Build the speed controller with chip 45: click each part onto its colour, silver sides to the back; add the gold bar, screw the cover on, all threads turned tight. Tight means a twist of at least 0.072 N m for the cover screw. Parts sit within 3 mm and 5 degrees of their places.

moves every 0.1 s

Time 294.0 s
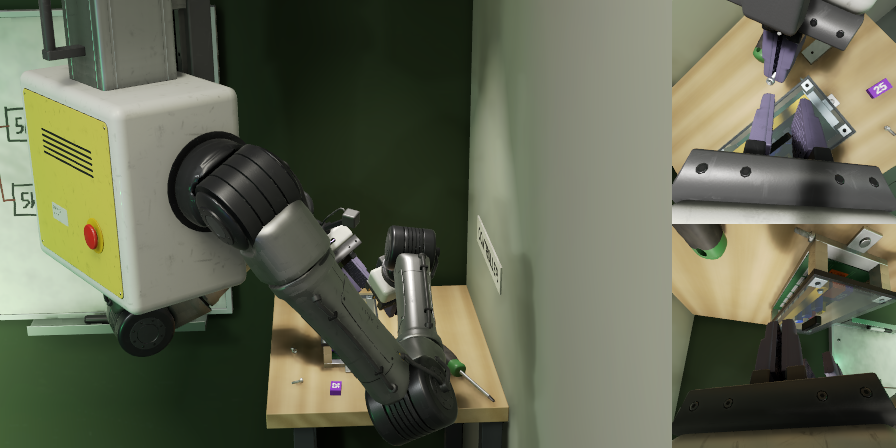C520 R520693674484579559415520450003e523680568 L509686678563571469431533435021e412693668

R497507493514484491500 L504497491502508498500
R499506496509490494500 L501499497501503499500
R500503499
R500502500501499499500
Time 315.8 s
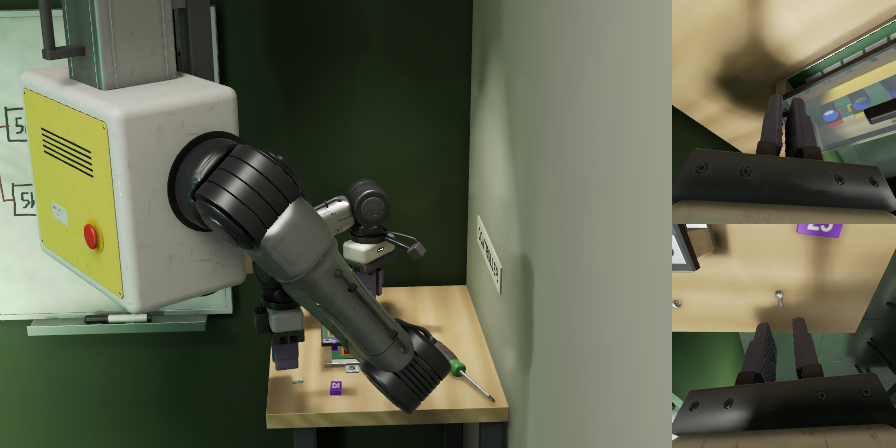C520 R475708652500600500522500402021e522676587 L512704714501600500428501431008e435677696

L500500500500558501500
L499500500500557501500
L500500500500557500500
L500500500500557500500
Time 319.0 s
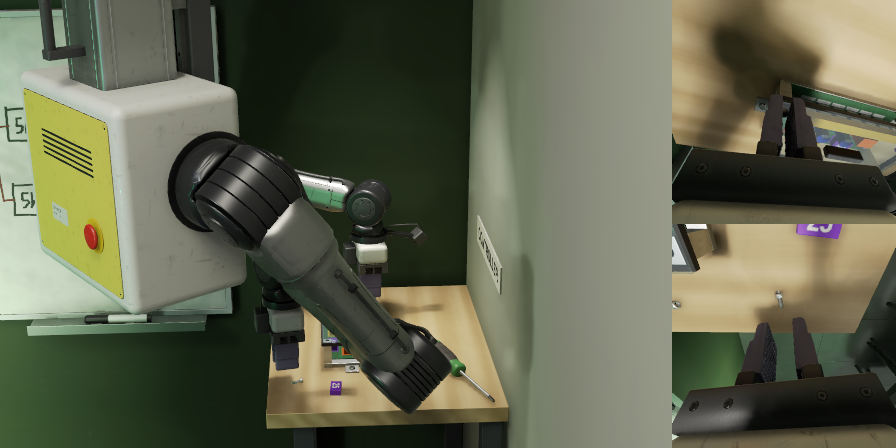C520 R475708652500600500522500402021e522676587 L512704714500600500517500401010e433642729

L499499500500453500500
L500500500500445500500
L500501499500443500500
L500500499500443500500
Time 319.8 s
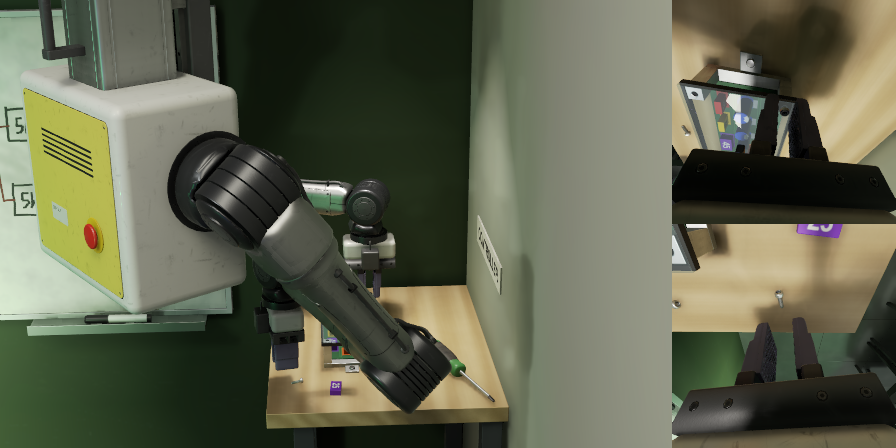C520 R475708652500600500522500402021e522676587 L512704714500600500599500514015e431651725

L500500500500443500500e499510494
L500500500500444500500
L500500500500444500500
L500500500500443500500
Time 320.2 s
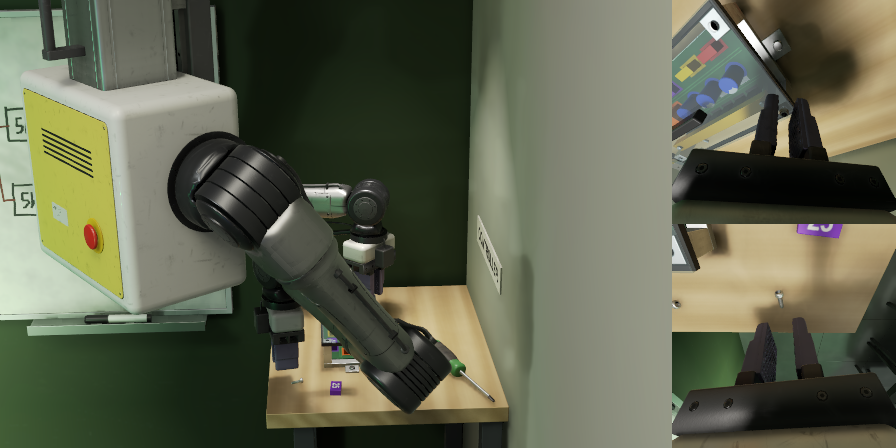C520 R475708652500600500522500402021e522676587 L512704714500600500558500581015e431655722

L500500500500443500500
L500500500500443500500
L500500499500443500500
L500500500500444500500
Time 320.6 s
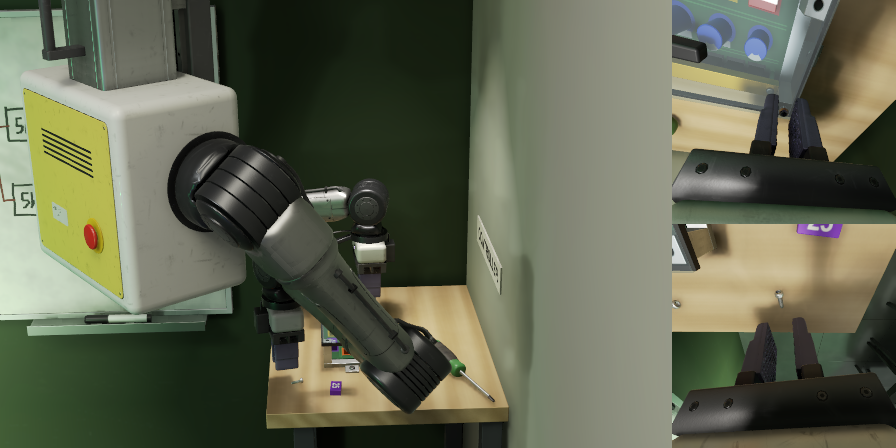C520 R475708652500600500522500402021e522676587 L512704714500600500480500598015e431661717

L500500500500444500500
L500501500500443500500
L500500500500443500500e502513486
L500500500501444500500
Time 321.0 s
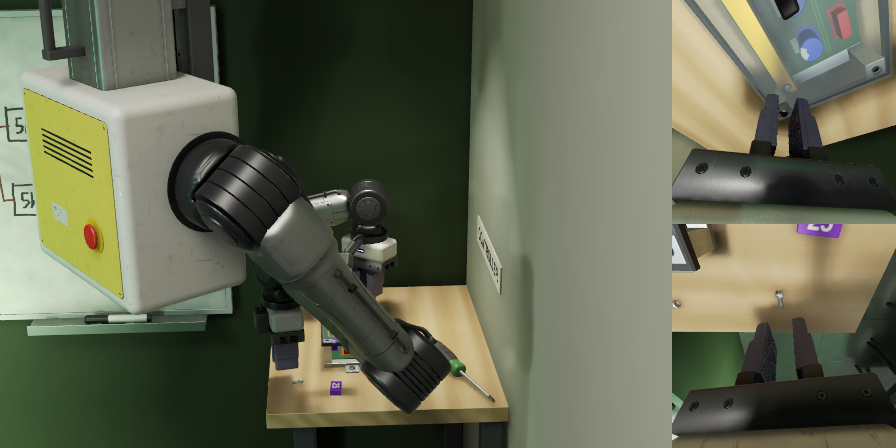C520 R475708652500600500522500402021e522676587 L512704714500600500415500553015e431667711

L500500500501444500500
L500500499500443500500
L501500499500443499500
L500500500500443500500e506512480
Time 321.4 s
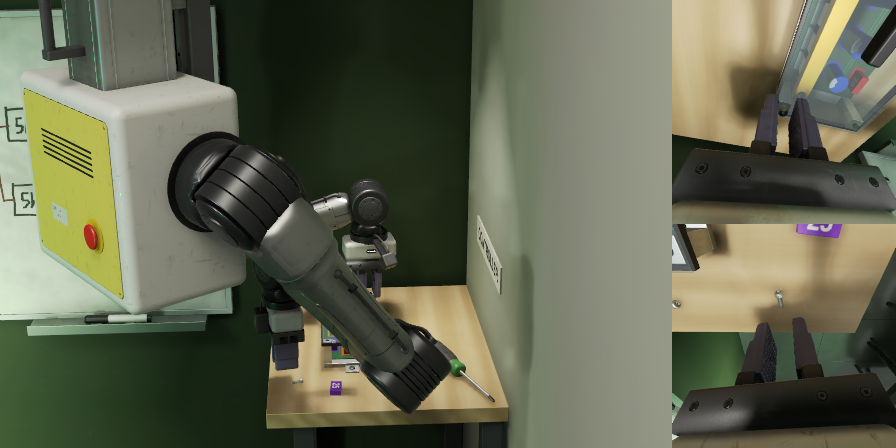C520 R475708652500600500522500402021e522676587 L512704714500600500403500476015e433673703

L500500500500443500500
L500500501500443500500
L500501499500444500500
L500500499501444500500e510510476
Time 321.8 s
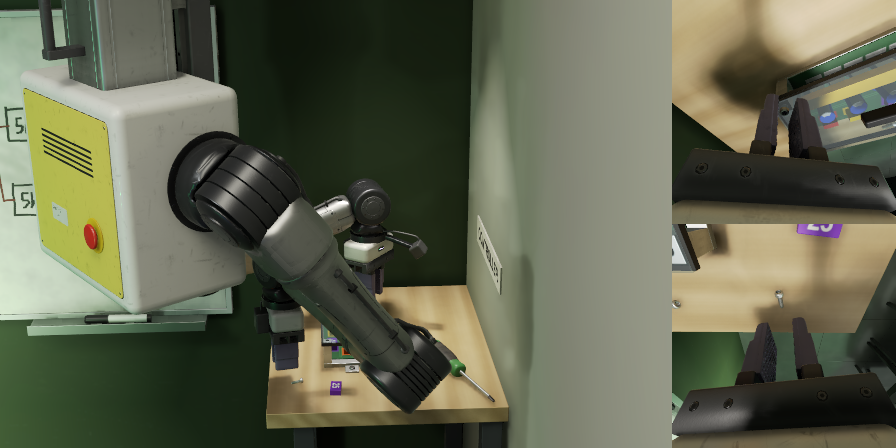C520 R475708652500600500522500402021e522676587 L512704714500600500451500413015e436678693

L500500500501448500485
hold
L500500500500501500500
L500500500500529500500
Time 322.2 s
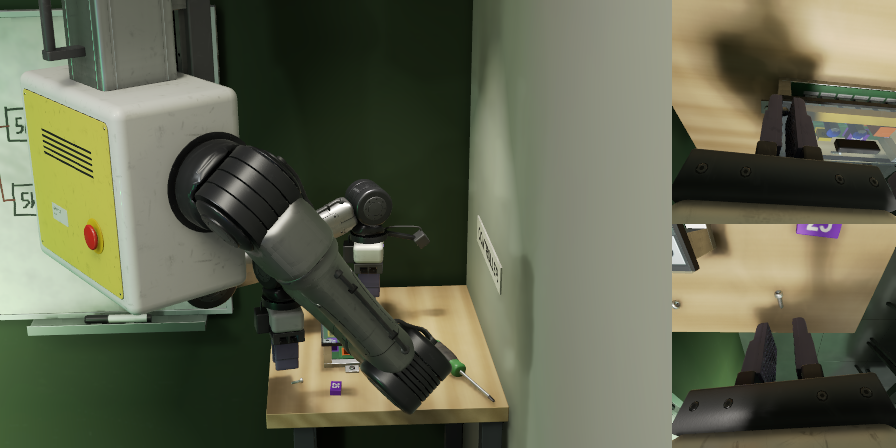C520 R475708652500600500522500402021e522676587 L512704714500600500491500400008e438680688

L500500500500547500500e490491523
L500500500500556501500
L500500500500557500500
L500500500500557500500
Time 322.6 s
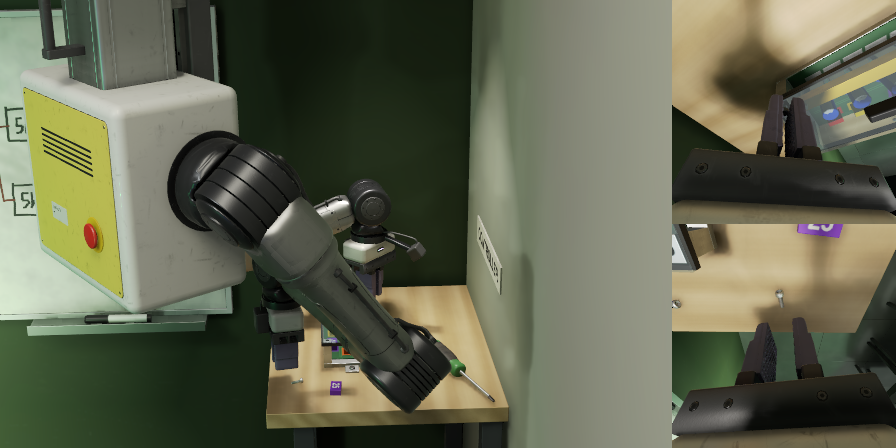C520 R475708652500600500522500402021e522676587 L512704714500600500427500432007e434676697

L500500499500557500500
L500500499500557500500e493486525
L500500499500557500500
L500500499500557500500
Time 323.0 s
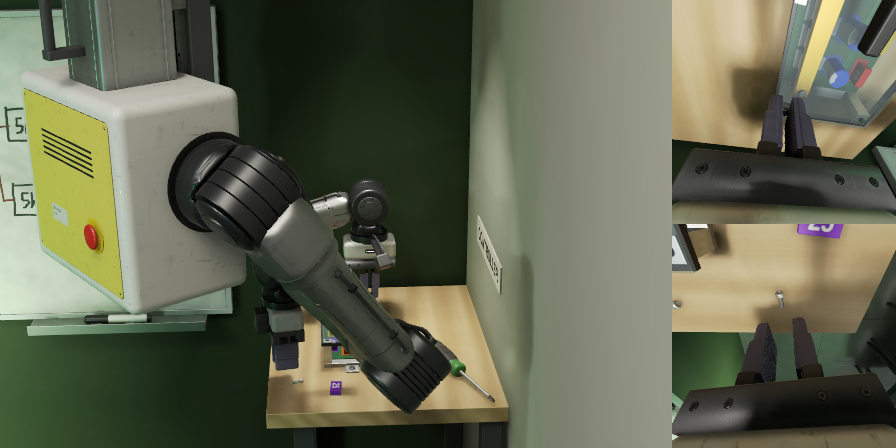C520 R475708652500600500522500402021e522676587 L512704714500600500400500506007e432671707

L500500499500556500500
L499500499500556500500
L499500499500557500500
L499500499500557500500
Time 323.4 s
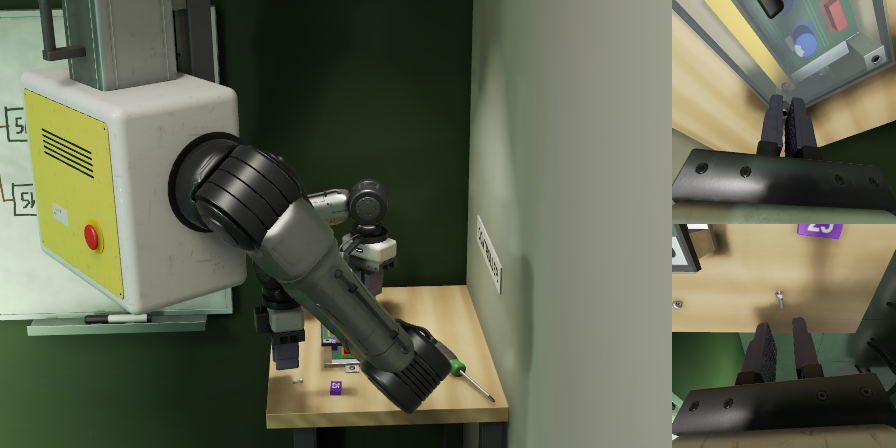C520 R475708652500600500522500402021e522676587 L512704714501600500436500577007e431665714

L499500499501556500500
L499500500501557500500
L499500500500557501500
L499500500500557501500
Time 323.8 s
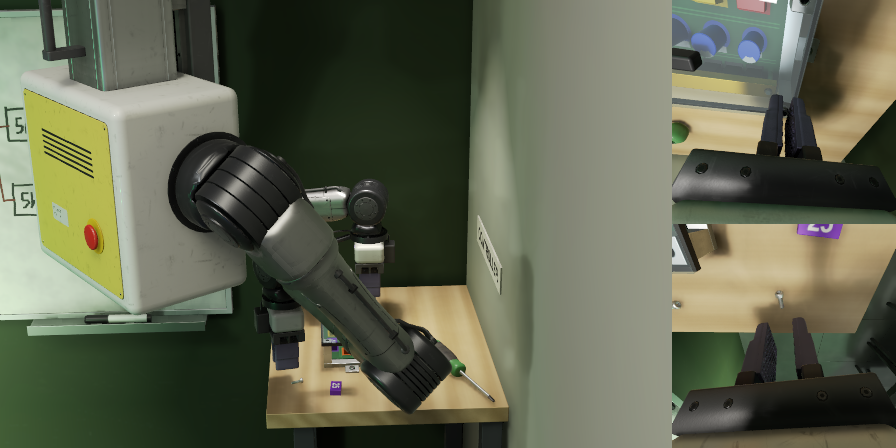C520 R475708652500600500522500402021e522676587 L512704714501600500512500599007e430659719

L499500500500556501500
L499500500501556500500e501484511
L499500500501557500500
L499500500500557500500
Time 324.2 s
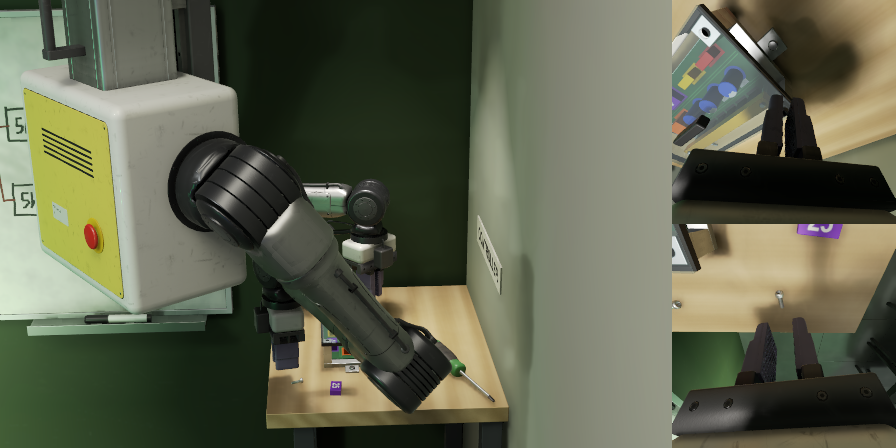C520 R475708652500600500522500402021e522676587 L512704714501600500580499560007e431653724

L499500500500557500500
L499500500500557500500
L499500500501556500500
L500500500501556500500
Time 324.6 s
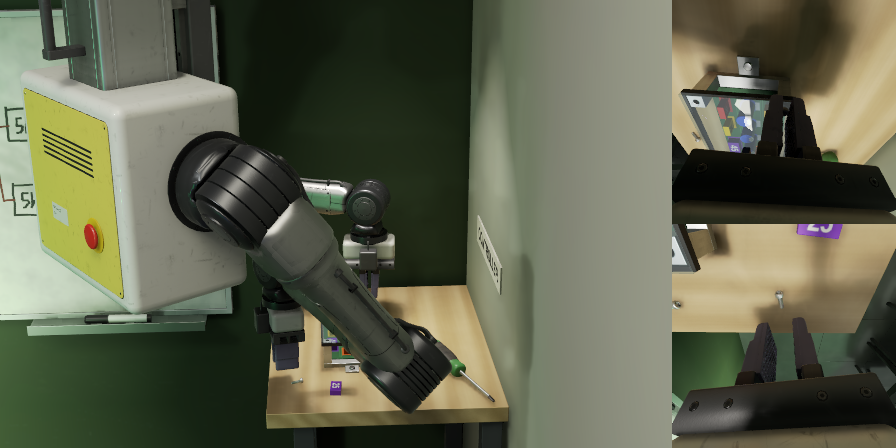C520 R475708652500600500522500402021e522676587 L512704714501600500599499483007e432648727

L500500500501557500500
L500500500500557501500
L500500500500557501500
L500500500500557500500
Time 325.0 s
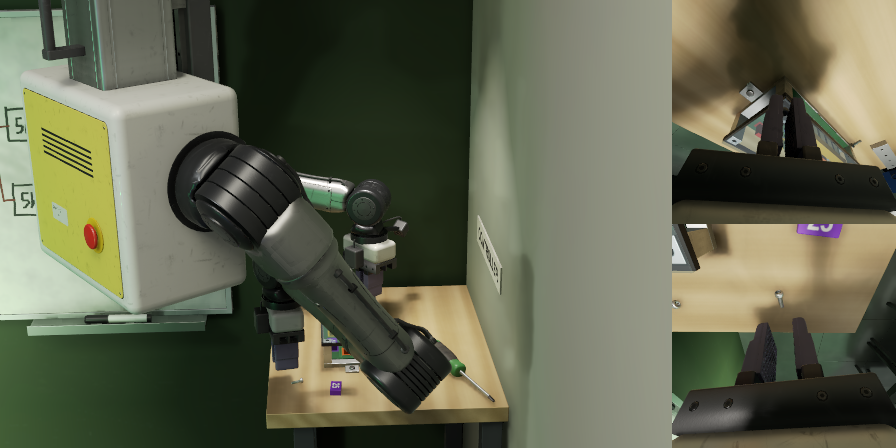C520 R475708652500600500522500402021e522676587 L512704714500600500556500417007e433644728

L500500500500553500500
L500500500500534500500
hold
L500500500500502500500
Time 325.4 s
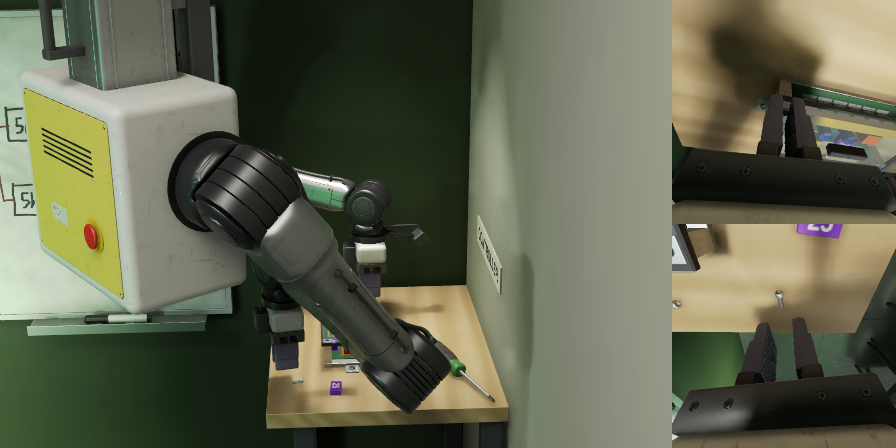C520 R475708652500600500522500402021e522676587 L512704714500600500509500400007e434641729

hold
hold
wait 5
L500501500500495500510
L500501500500486500507
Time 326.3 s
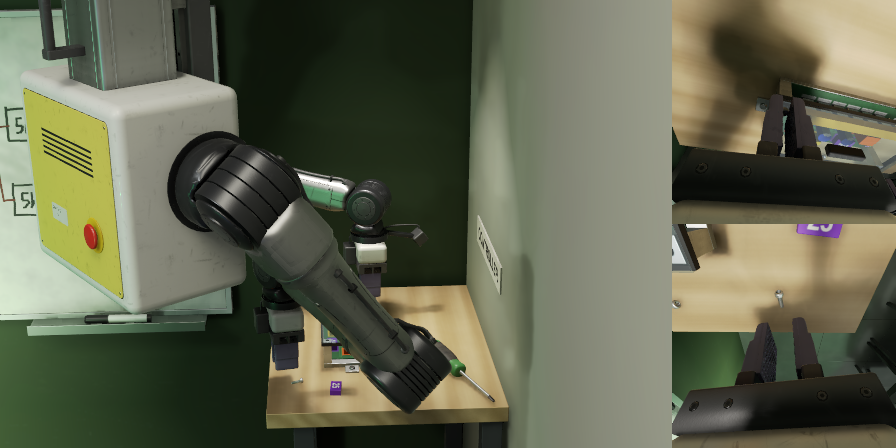C520 R475708652500600500522500402021e522676587 L512704714500600500513500401007e434642729

L500501500500469500500
L500501500500453500500e498506498
L500500500500445500500
L500500500500443500500
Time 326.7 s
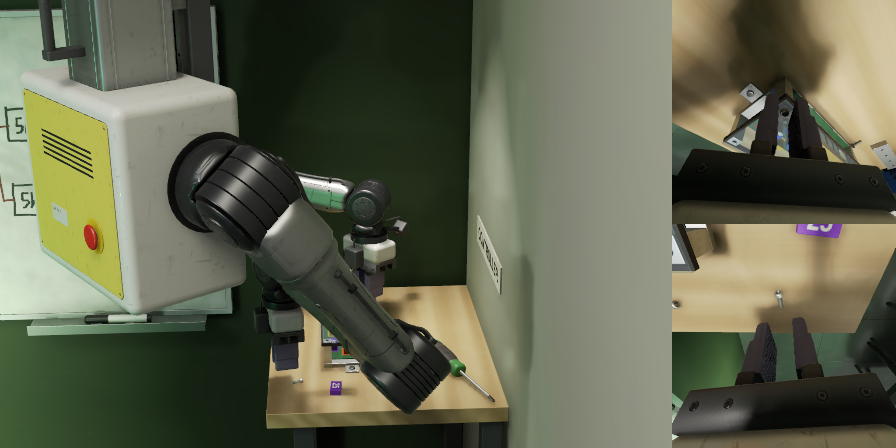C520 R475708652500600500522500402021e522676587 L512704714500600500571500430014e433644729

L500500499500443500500
L500500499501443500500
L500500500501443500500
L500500500500443500500
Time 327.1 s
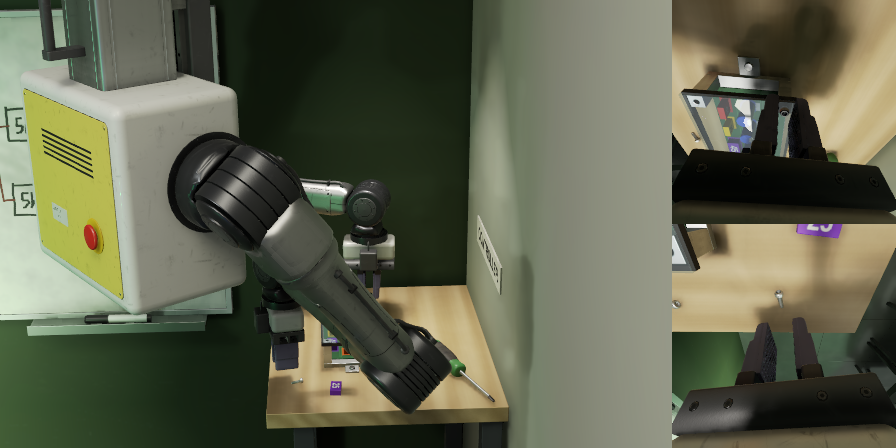C520 R475708652500600500522500402021e522676587 L512704714500600501600500504014e432649726

L500500500500444500500
L500500500500444500500
L500500500500443500500
L500500500500443500500
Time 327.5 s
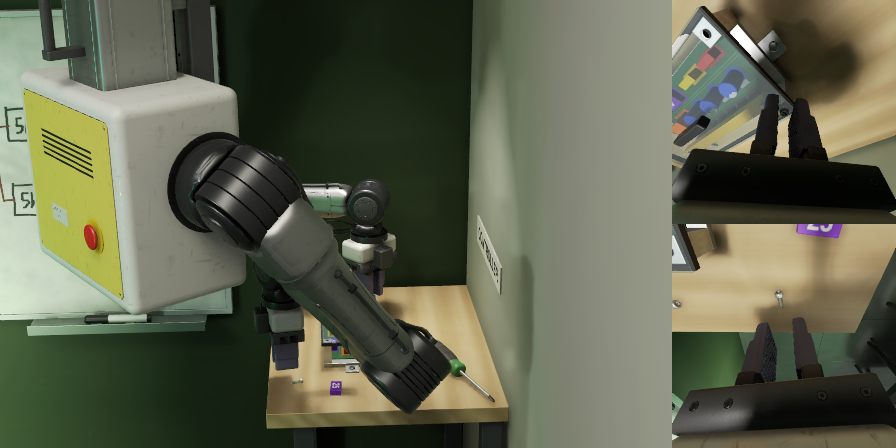C520 R475708652500600500522500402021e522676587 L512704714500600500566500575014e431654723

L500501500500443500500
L500501500500443500500e499511492
L500500500500443500500
L500500500500444500500
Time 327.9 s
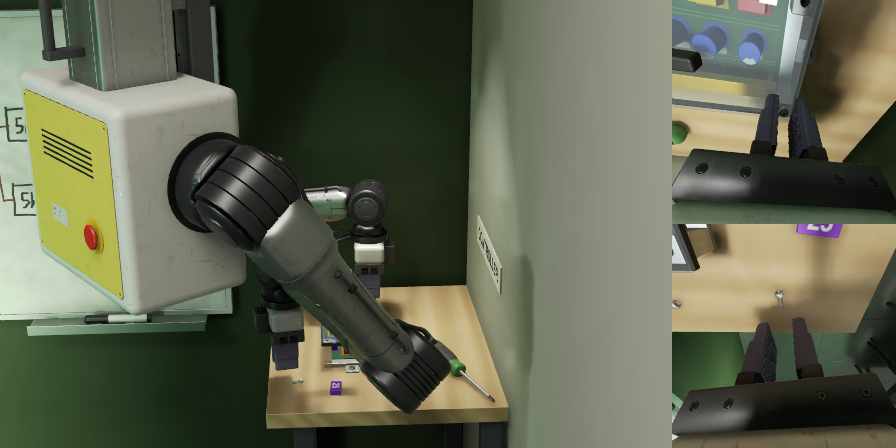C520 R475708652500600500522500402021e522676587 L512704714500600500491500600014e431659719

L500500500500444500500
L500500500500443500500
L500500500501443500500
L500500500501443500500
